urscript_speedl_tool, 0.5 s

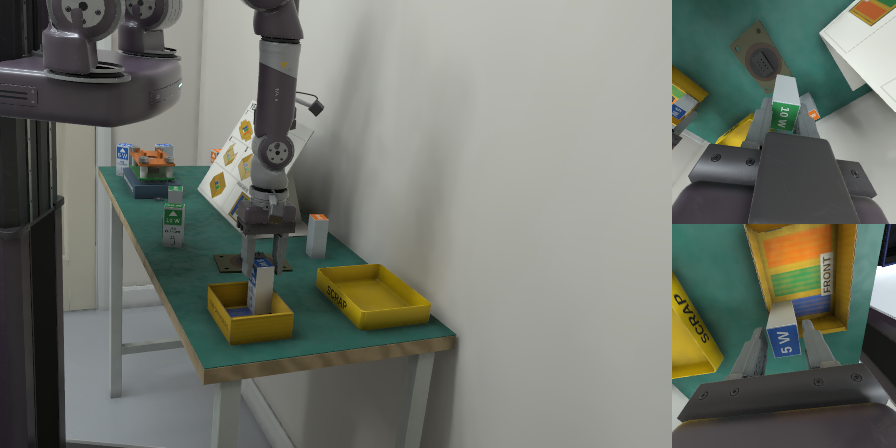R -86 481 1188, -1 100 0, -91 -1 -42, 47. L -100 352 1464, 1 100 0, 42 0 91, 32. Base. Camera 1367, 3 31 95, 99 -10 0

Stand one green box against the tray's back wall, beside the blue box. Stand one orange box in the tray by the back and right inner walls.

speedl(in_tool([0.070, 0.085, -0.091, 0.00, 0.00, 0.08]), a=5) # right
rq_move(127) # right
speedl(in_tool([-0.117, -0.189, 0.009, 0.01, 0.00, 0.55]), a=5) # left
rq_move(176) # left
set_base([0.000, 0.000, 0.000])
